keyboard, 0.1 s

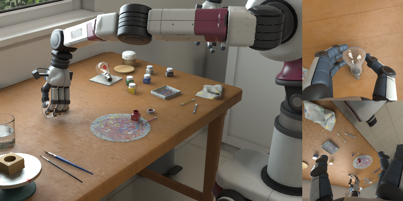R 206 481 1550, -12 98 -17, 24 -14 -96, 126, tips 0 -76 145, 23 102 130, 0 74 147, -23 102 130. L -310 682 1419, -21 96 -16, -64 -1 77, 53, tips 0 39 144, 23 -20 146, 0 -32 147, -23 -22 145. Camera 717, 2 41 91, 100 -4 0

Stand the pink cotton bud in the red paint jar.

R> a7 f7 s5 q2 x4 thumb 0 6 0 middle 0 -6 0 L> d2 r14 w1 x15
